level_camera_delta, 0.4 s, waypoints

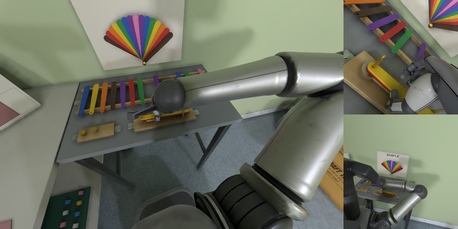R -59 353 275, -12 99 -3, -23 0 97, 15, tips 14 20 91, 14 58 92, 5 38 59, -8 34 54. Base. Camera 389, 0 79 61, 100 0 0

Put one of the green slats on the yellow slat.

R476471541504440497500t500500500i500500500m500499503r500500502
